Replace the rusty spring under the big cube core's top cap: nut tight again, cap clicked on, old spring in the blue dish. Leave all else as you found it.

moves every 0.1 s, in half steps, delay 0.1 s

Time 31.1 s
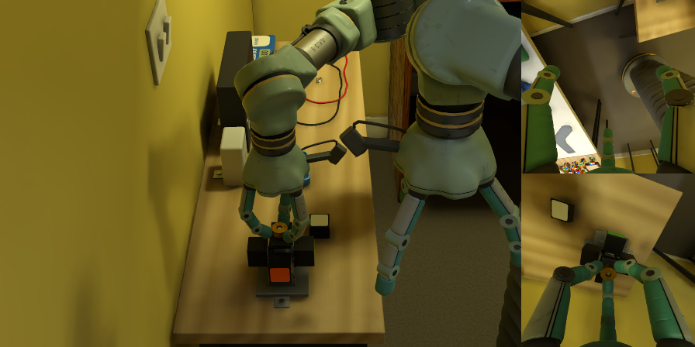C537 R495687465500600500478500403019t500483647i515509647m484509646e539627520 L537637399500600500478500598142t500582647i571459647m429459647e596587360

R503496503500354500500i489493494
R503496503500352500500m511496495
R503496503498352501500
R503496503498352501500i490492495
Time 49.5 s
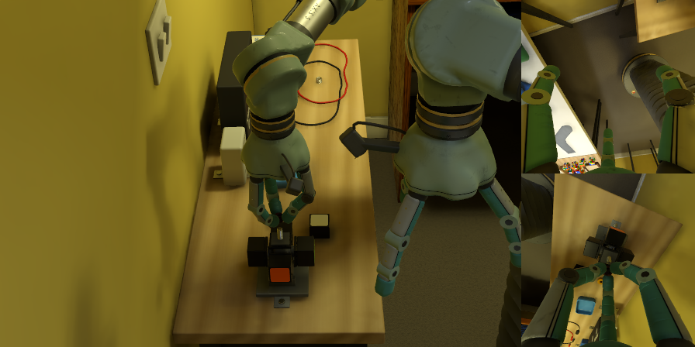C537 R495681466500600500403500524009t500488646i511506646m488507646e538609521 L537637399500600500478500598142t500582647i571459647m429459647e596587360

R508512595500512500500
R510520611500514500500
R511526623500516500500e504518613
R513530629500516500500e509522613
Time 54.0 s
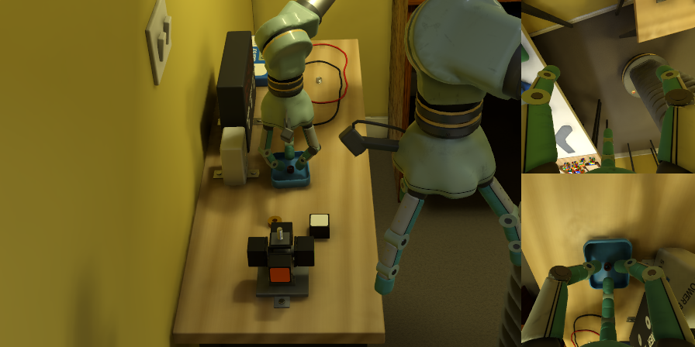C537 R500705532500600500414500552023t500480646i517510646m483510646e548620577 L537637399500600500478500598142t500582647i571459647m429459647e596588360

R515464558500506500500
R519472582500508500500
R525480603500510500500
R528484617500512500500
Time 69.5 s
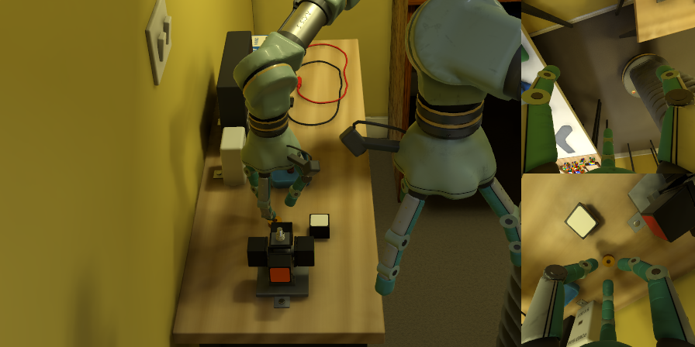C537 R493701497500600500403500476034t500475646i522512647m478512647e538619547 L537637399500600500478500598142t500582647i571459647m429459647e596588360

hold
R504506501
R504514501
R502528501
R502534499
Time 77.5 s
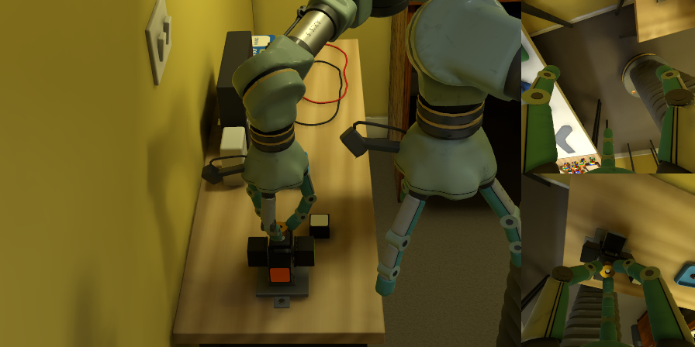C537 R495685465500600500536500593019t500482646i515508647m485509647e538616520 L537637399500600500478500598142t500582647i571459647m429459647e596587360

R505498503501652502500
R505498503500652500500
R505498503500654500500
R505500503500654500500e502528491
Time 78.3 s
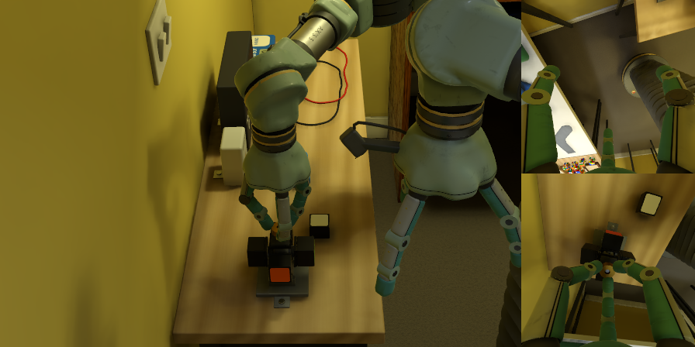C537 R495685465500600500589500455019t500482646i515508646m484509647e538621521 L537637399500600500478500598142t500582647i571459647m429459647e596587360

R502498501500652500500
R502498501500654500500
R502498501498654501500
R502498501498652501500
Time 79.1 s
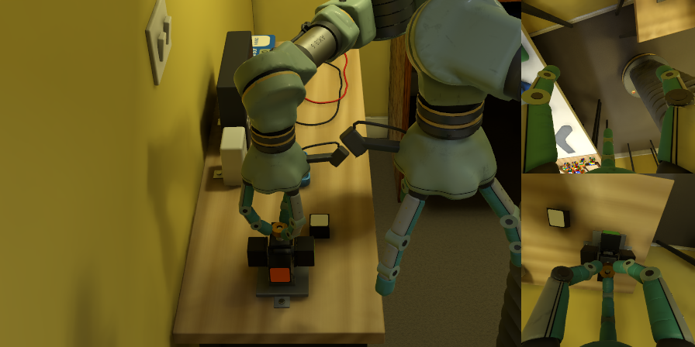C537 R495685464500600500448500415019t500482646i515508646m484509647e539626520 L537637399500600500478500598142t500582647i571459647m429459647e596587360

hold
hold
hold
hold
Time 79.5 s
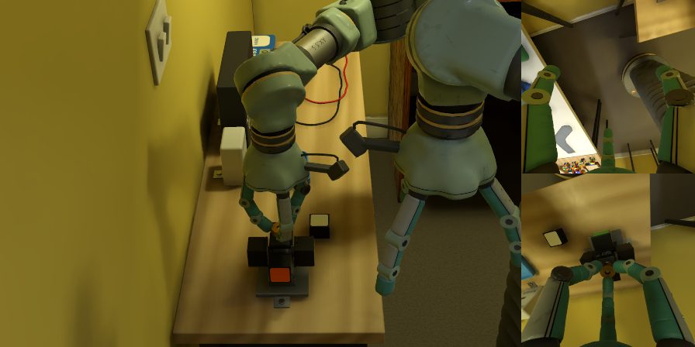C537 R495685464500600500427500432019t500482646i515508646m484509647e539627520 L537637399500600500478500598142t500582647i571459647m429459647e596587360

Rt500504498i495498498m505496498
R503498503500498500500t500501499i498499499m502499499
Rt500499500i501500500m499500500
R503498503500490500500t500498500i502501500m498501500
R503498503500454500500t500497500i503502500m497501500
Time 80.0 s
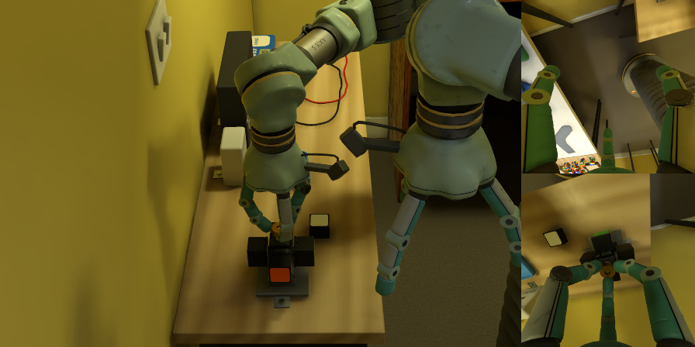C537 R495685464500600500427500431022t500481646i516509647m483510647e539627520 L537637399500600500478500598142t500582647i571459647m429459647e596587360

R503498503500410500500t500497500i503502500m498501500
R503498503500376500500i503502500m498501500
R503498503500360500500m499501500
R503498503500354500500
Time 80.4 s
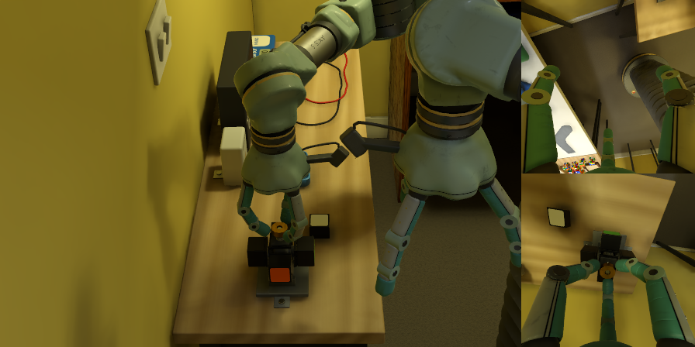C537 R495686465500600500466500406028t500477646i519511647m481511647e539626520 L537637399500600500478500598142t500582647i571459647m429459647e596587360

R502498501498352501500e501492496
R502498501500352500500
R502498501500352500500
R503498503500352500500
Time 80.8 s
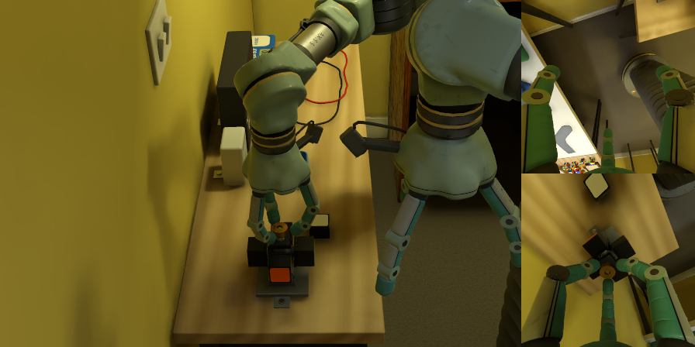C537 R495686464500600500544500410029t500477646i520511647m480511647e538623521 L537637399500600500478500598142t500582647i571459647m429459647e596587360

R503498503500352500500
R503498503500352500500
R503498503500352500500
R503498503500350500500
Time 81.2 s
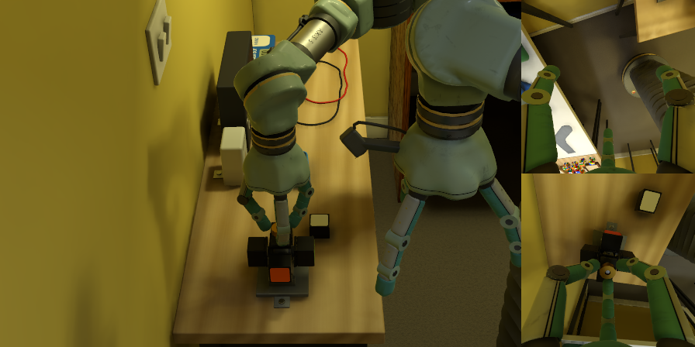C537 R495686465500600500595500470029t500477646i520511647m480511647e538621521 L537637399500600500478500598142t500582647i571459647m429459647e596587360

R503498503500350500500
R503498503500350500500
R502498501500352500500
R502498501498352501500
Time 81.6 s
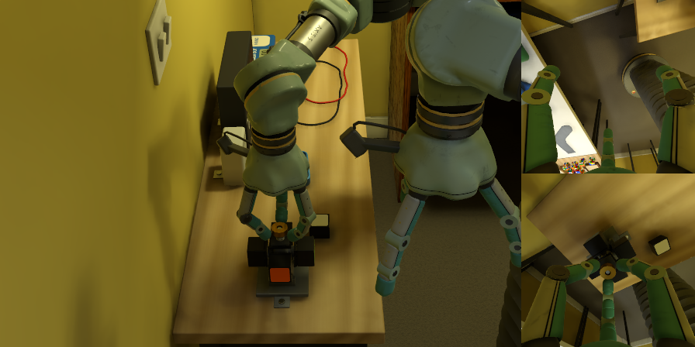C537 R495686465500600501587500549029t500477646i520511647m480511647e538618520 L537637399500600500478500598142t500582647i571459647m429459647e596587360

R503498503500352500500
R503498503500352500500
R503498503500352500500
R503498503500352500500
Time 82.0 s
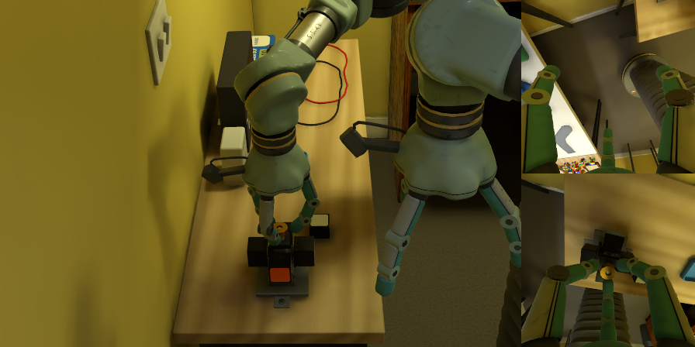C537 R495686465500600500525500597029t500477646i520511647m480511647e538615520 L537637399500600500478500598142t500582647i571459647m429459647e596587360

R503498503500350500500
R503498503500350500500e501500489
R503498503500350500500
R503498503500352500500
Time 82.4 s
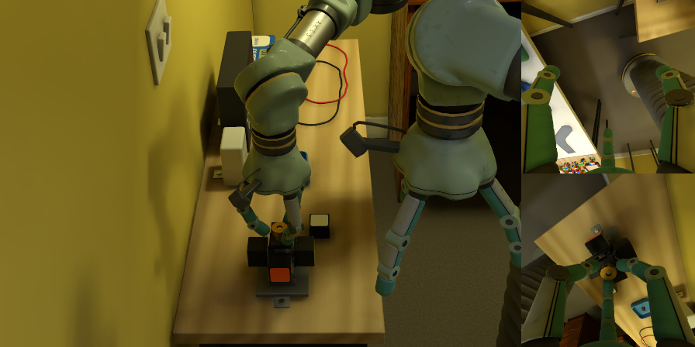C537 R495687465500600500447500585029t500477646i520511647m480511647e538614520 L537637399500600500478500598142t500582647i571459647m429459647e596587360

R503498503500360500500t500504500i496498500m505498499
R503498503500398500500m505497499
R503498503500440500500t500504500i496498500m505497500
Rt500504500i496498500m504498500
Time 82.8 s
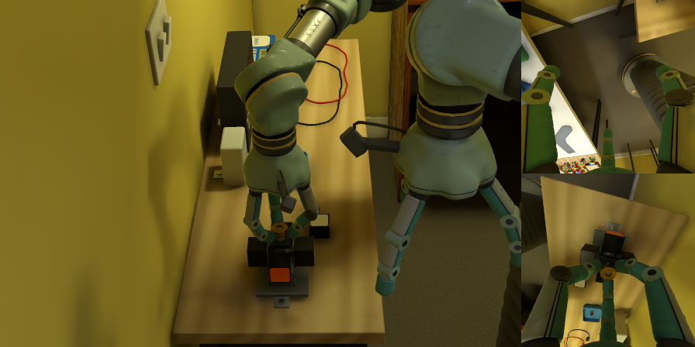C537 R495687465500600500405500531022t500481646i517510647m484509646e538613520 L537637399500600500478500598142t500582647i571459647m429459647e596588360

R502498501500500500500t500505500i500499500m500501500
R502498501500544500500t500503498i495496497m505497497
R502498501500590500500t500506496i490493494m511494494
R503498503500624500500t500510495i486491492m516491492
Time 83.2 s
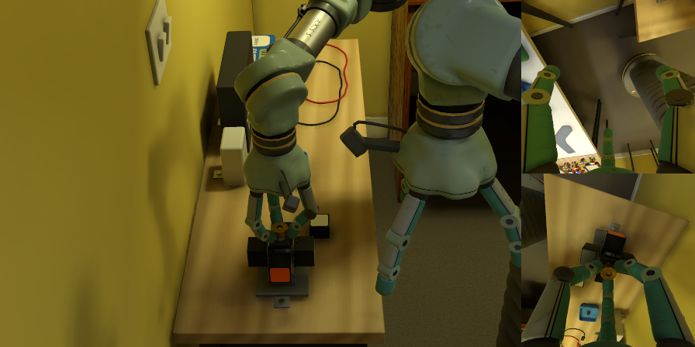C537 R495687465500600500407500536020t500482646i516509647m484509647e538613519 L537637399500600500478500598142t500582647i571459647m429459647e596588360

R503498503500640500500t500506497i490496495m510494495
R503496503498646501500i490496496
R502496501498648501500t500507497i489496495e501520496 Le495502503
R502496501500650500500t500508496i488495494m511493494
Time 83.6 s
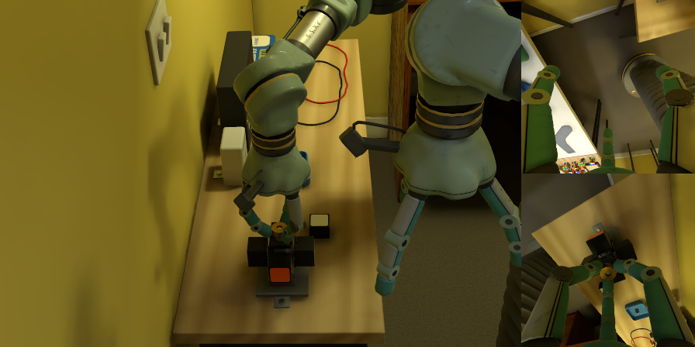C537 R495687465500600500456500590019t500482646i516508646m485508646e538614520 L537637399500600500478500598142t500582647i571459647m429459647e596588360

R502496501500650500500t500509496i486494494m512492494
R502496501500650500500t500510496i486494493m513492493
R503496503500648500500
R503498503500648500500
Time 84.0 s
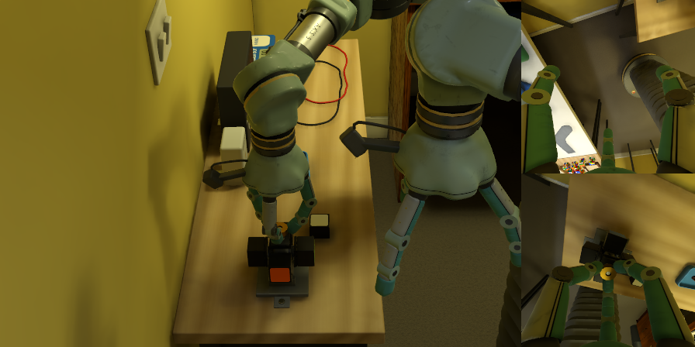C537 R495687465500600500535500594018t500483646i515509646m485508646e538616520 L537637399500600500478500598142t500582647i571459647m429459647e596588360

R503498503500648500500
R503498503501650502500
R503496503501650502500e503524497
R503496503500650500500
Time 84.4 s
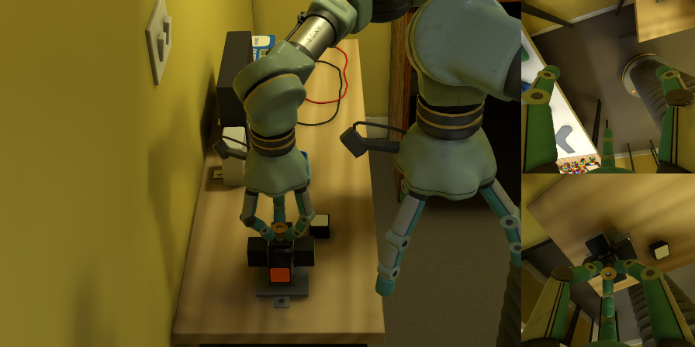C537 R495687465500600500592500539018t500483646i515509646m485508646e538618520 L537637399500600500478500598142t500582647i571459647m429459647e596588360

R503496503500650500500
R503498503500648500500t500508496i488495494m511493494
R503496503500648500500t500507497i490496495m510494495
R503496503500648500500t500508496i488495494m511493494
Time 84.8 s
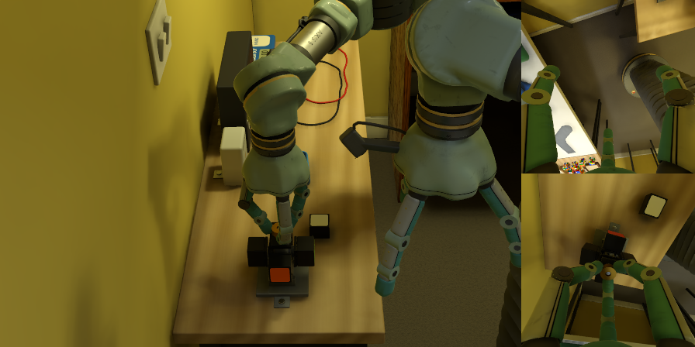C537 R495687465500600500592500460019t500483646i515509646m485508646e538621521 L537637399500600500478500598142t500582647i571459647m429459647e596587360

R503498503500650500500t500509496i487495494m512492493
R503498503500650500500i486494493m513492492
R505496503500650500500
R505496503500650500500m513492493
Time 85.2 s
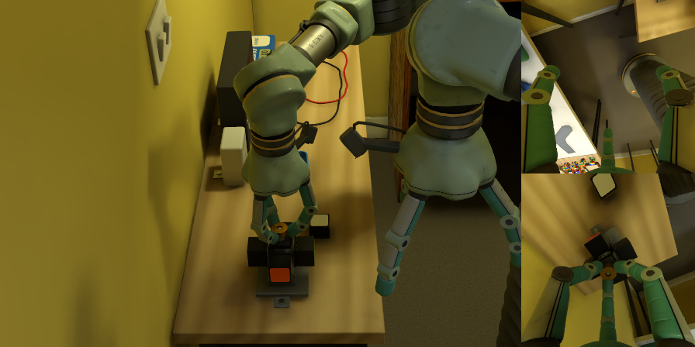C537 R495687465500600500534500406018t500483646i515509646m485508646e538624521 L537637399500600500478500598142t500582647i571459647m429459647e596587360

R505496503500648500500
R503496503500648500500
R503496503500642500500
R503498503500604500500
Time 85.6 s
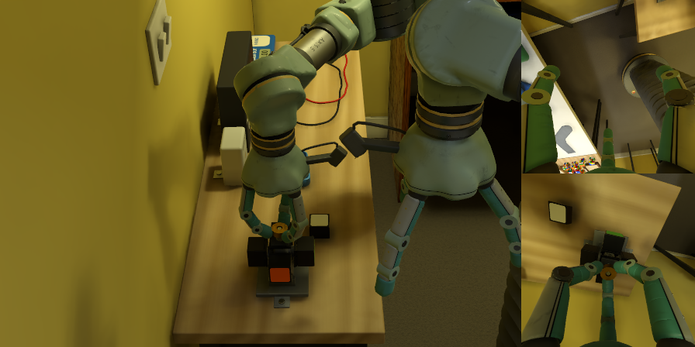C537 R495687465500600500456500410018t500483646i515509646m485508646e539626521 L537637399500600500478500598142t500582647i571459647m429459647e596587360

R503496503500560500500
hold
hold
Rt500506497i491496496m509494495
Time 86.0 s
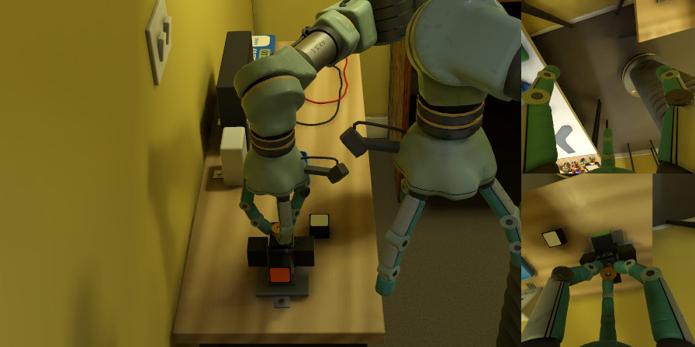C537 R495687465500600500427501431018t500483646i515509646m485508646e539628520 L537637399500600500478500598142t500582647i571459647m429459647e596587360

hold
Rt500505498i493497497m507496497
Rt500502499i497499499m503498499
Rt500499500i501500500m499500500
R502498501501498502500t500498500i501501500m498501500
R502498501501490502500t500497500i502502500m497501500
R502498501500454500500t500497500m498501500
R503496503500412500500t500498500i502501500m498501500
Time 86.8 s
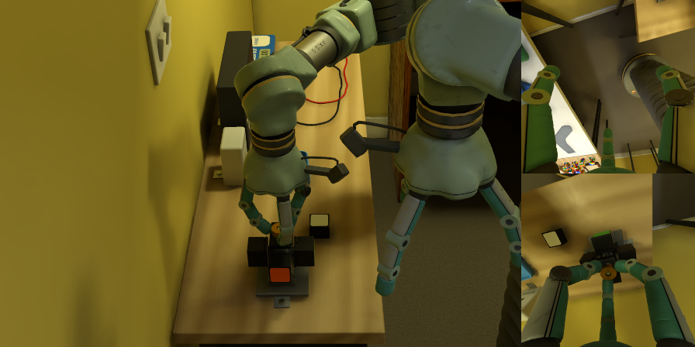C537 R495687465500600501428500431024t500480646i517510647m483509647e539628520 L537637399500600500478500598142t500582647i571459647m429459647e596587360

R503496503500380500500m499501500
R503496503498364501500t500499500i502500500m499501500
R503498503500358500500m499501500
R503498503500356500500e497490490
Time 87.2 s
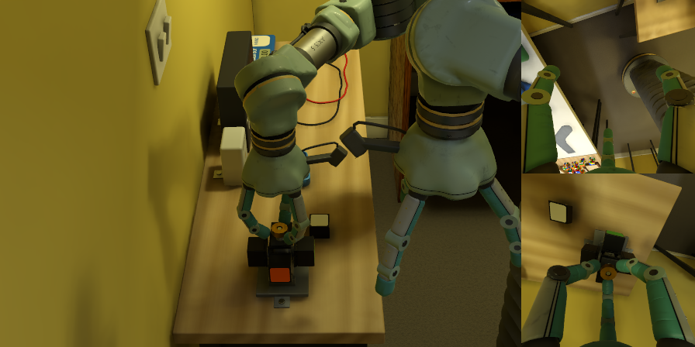C537 R495687465500600500474500403028t500478646i519511647m481510647e539625521 L537637399500600500478500598142t500582647i571459647m429459647e596587360

R502498501500356500500
R504498501500354500500
R502496501500354500500
R503496503500354500500
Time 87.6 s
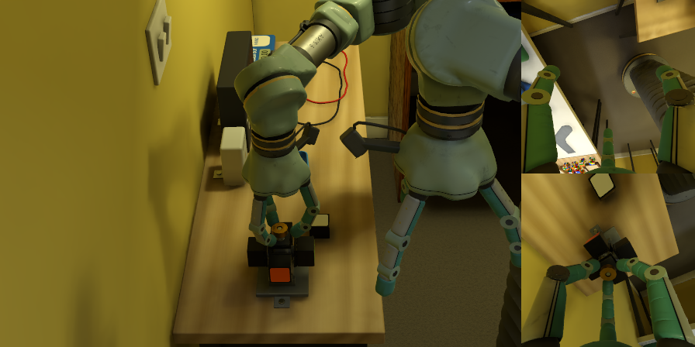C537 R495687465500600500550500413029t500478646i520511647m480511647e538623521 L537637399500600500478500598142t500582647i571459647m429459647e596588360

R503496503500356500500
R505498503500356500500
R503496503500356500500
R503498503500354500500
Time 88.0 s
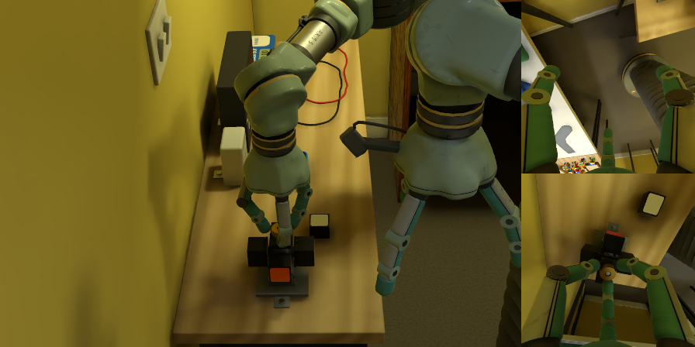C537 R495687465500600500597500475029t500478646i520511647m480511647e538620521 L537637399500600500478500598142t500582647i571459647m429459647e596588360

R502496501500354500500
R502496501500354500500
R502496501500356500500
R503498503500356500500
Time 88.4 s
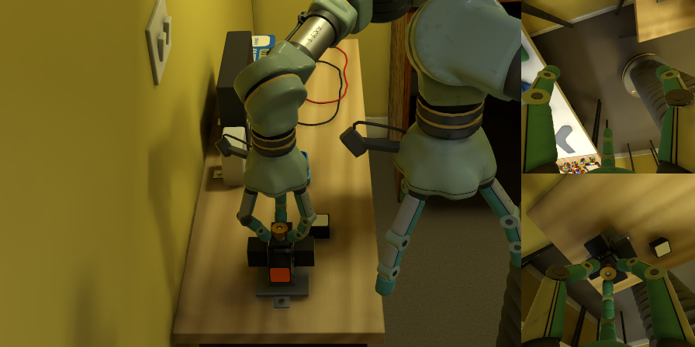C537 R495687465500600500586500551029t500478646i520511647m480511647e538617520 L537637399500600500478500598142t500582647i571459647m429459647e596588360

R503498503500356500500
R503498503500354500500
R503498503500354500500
R503498503500354500500
